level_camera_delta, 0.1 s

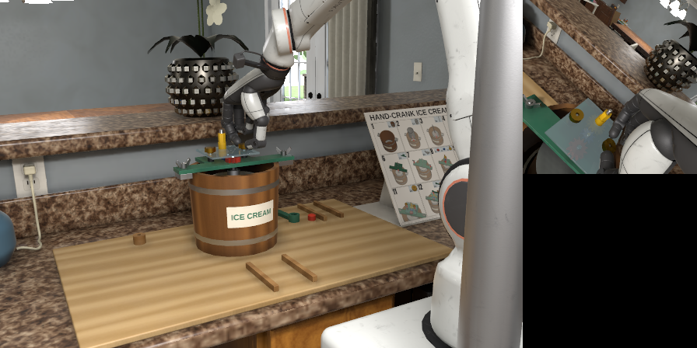R -44 217 1135, -3 100 3, -59 -4 81, 12, tips 25 42 155, 25 90 156, 9 62 106, -14 57 94, -30 56 84. Base. Camera 430, -1 24 97, 100 3 0

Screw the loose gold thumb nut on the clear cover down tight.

R500500500500500500494t500505500i501495500m500500500r500500500l500500500 B500500500
